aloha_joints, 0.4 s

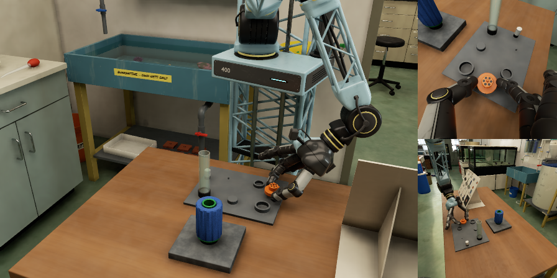R joints -31 52 29 117 -73 69 -102, 497 306 895, 40 -56 -72, -80 -60 2, 38, tips 0 -32 175, 30 117 163, 0 29 178, -30 112 168. Torso joints 580. Camera 1315 644 1477, -74 -50 -45, -56 83 0
[-0.542, 0.906, 0.499, 2.039, -1.280, 1.201, -1.779, 0.25, 0.000, -0.032, 0.175, 0.030, 0.117, 0.163, 0.000, 0.029, 0.178, -0.030, 0.112, 0.168, 0.580]

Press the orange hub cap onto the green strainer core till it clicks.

[-0.507, 0.817, 0.539, 2.043, -1.224, 1.234, -1.865, 0.15, 0.000, -0.007, 0.167, 0.030, 0.105, 0.171, 0.000, -0.011, 0.161, -0.030, 0.109, 0.170, 0.580]
